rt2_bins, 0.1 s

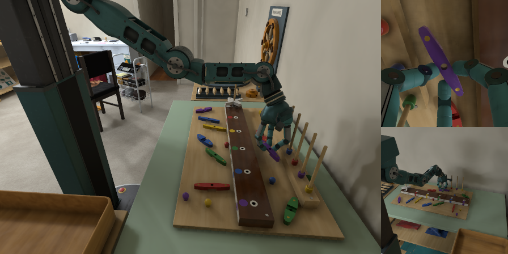R 677 -95 59, -1 -5 -100, -78 63 -3, 19, tips 0 -16 152, 18 10 153, -14 8 152. Base. Camera 476 -694 476, -10 85 -51, 99 11 -1

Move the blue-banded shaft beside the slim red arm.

0 128 128 129 128 128 128 248 128 128 128 128 128 128 128 128 128 128 128 128
